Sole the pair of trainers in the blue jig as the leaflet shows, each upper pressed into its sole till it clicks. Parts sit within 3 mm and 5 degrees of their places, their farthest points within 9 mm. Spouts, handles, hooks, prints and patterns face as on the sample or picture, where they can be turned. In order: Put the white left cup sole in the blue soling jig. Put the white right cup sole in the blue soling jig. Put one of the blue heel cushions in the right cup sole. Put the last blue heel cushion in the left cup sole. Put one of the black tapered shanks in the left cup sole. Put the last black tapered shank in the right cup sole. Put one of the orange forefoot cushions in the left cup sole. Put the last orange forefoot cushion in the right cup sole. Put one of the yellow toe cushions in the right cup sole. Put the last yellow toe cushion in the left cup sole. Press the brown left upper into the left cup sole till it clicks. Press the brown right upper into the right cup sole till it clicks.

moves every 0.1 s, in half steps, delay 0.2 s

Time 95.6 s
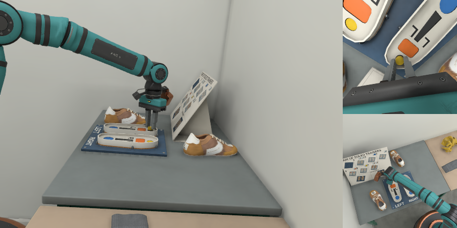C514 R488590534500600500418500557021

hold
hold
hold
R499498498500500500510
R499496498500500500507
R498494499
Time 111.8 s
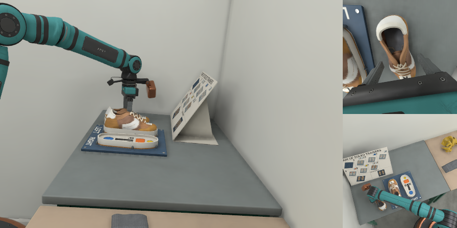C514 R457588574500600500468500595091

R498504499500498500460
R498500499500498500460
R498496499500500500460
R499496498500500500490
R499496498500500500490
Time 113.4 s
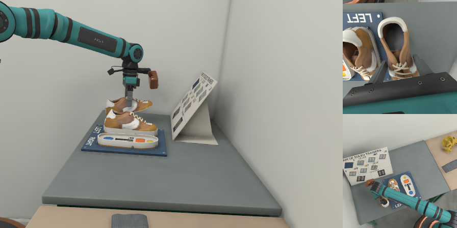C514 R459568559500600500475500597070

R518438371500518500500
R518454365500516500500
R517470361500516500500
R518492359498514499500
R518510359498512499500
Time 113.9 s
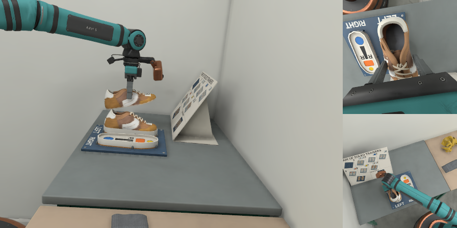C514 R463558534499600501487499599070

R519530361
R519544367500506500500
R518560378500504500500
R515570391500504500500
R511574417
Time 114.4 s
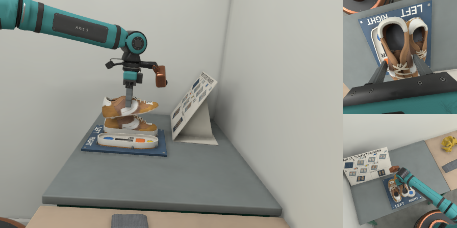C514 R467564510500600501492499600070

R507568441498502499500
R502554466
R501540481
R500526492
R499518496
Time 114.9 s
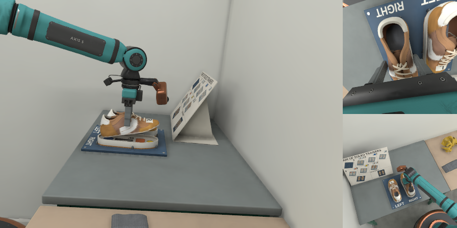C514 R468577498500600500493500600070

hold
hold
hold
R498498501
hold
hold
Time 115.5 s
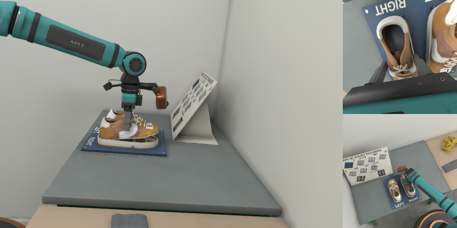C514 R468580498500600500493500600069

hold
hold
R498498501
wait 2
R496500499501500504500
R494504500501500510500
R493506498500500515500
R493510498499500517500
R495510497499500517500
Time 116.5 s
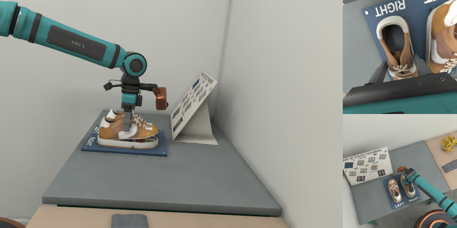C514 R468581498495600500493500600069

R498510499498500515500
R499510498500500515500
R500510500500500513500
R499512498499500511500
R498516501
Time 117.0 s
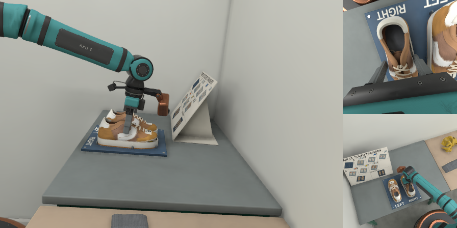C514 R468583498486599499493500600069

R498526499499500504490
R498534499
R496542499
R496548499
hold
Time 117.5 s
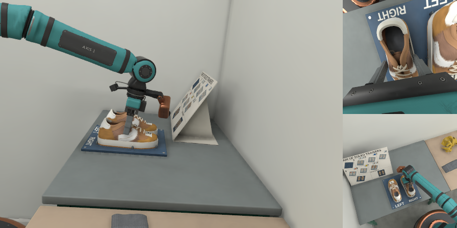C514 R468583498483599499493499600068

R498542501499500502490
R500526500499500502490
R500514500498500501490
R502504499
R502494499
